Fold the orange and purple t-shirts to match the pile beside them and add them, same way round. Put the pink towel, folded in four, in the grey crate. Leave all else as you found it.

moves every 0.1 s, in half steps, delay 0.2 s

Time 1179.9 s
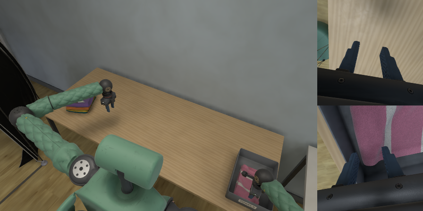C544 R641804391503600505548495588042e658720266 L418771527500600500548500588039e315714453

R516460528
R516468528496500502500e516494540
R513478522e512492535
R510484518
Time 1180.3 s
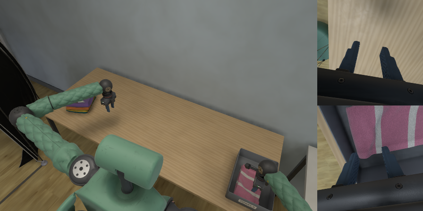C544 R644794396501600502548498588042e659719271 L418771527500600500548500588039e315714453

hold
hold
hold
hold
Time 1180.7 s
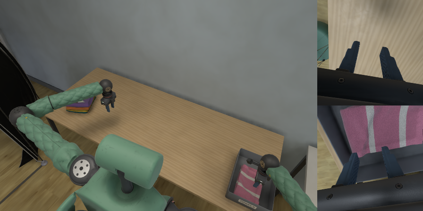C544 R646791400500600500548499588042e661718275 L418771527500600500548500588039e315714453

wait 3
R500498500
hold
hold
R499498497
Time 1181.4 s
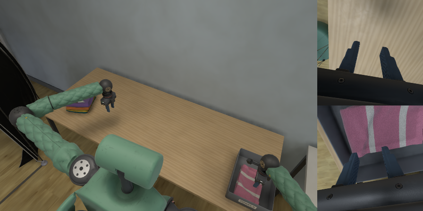C544 R646791400500600500548499588042e661718275 L418771527500600500548500588039e315714453

hold
R493492496500500500504 L499498497500500500506
R484482495
R475468492500500500511 L499496497500500500509
R464456490
R456448487500500500509 L499496497500500500509
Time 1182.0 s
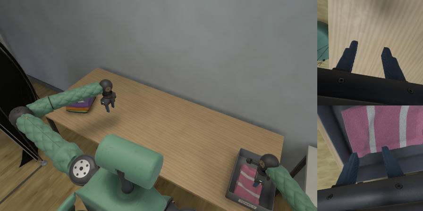C544 R645789400500600500548499588046e661718275 L418771527500600500548500588044e315714453

R449442488
R447440487500500500508 L498498499500500500509
R446438486
R450442486499500502506 L501498498500500500507
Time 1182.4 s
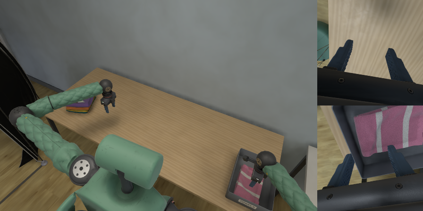C544 R636779398501600501548499588062e660717273 L418771527500600500548500588061e315714453

R456450487
R466460491500500500504 L499496497502500501503
R472468492500500500500 L499496497
R483478494
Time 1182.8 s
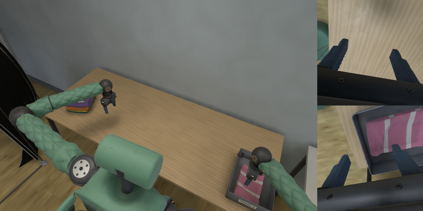C544 R626768395500600500548500588076e660715274 L418771527500600500548500588077e316713453

hold
hold
hold
hold
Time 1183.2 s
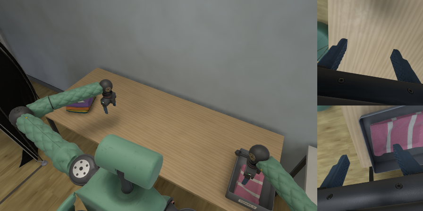C544 R622763395501600500548500588080e661714274 L418771527500600501548500588080e315714453

hold
hold
hold
hold
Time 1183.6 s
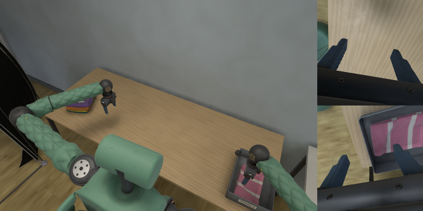C544 R622763395500600500548500588080e661714274 L418771527500600501548500588080e315714453

hold
hold
hold
hold
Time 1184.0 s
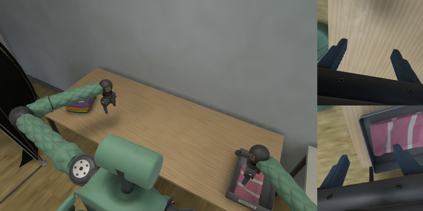C544 R622763395500600500548500588080e661714274 L418771527500600501548500588080e315714453

done
